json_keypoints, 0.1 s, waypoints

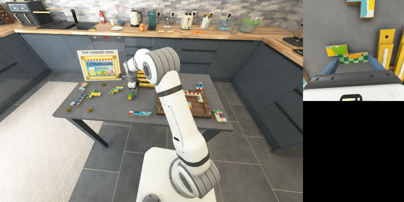R 545 381 18, 0 0 -100, 99 10 0, 88. Base. Head 9 50. Camera -1 162 594, 63 10 -77, 15 -99 0
{"arm": {"points": [544.3, 381.4, 138.0, 490.7, 375.8, 17.9, 598.4, 386.9, 18.1]}, "base": [0.0, 0.0, 0.000], "head": [0.154, 0.880]}

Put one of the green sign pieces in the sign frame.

{"arm": {"points": [544.4, 381.8, 149.2, 494.8, 377.1, 29.3, 593.6, 385.6, 29.1]}}
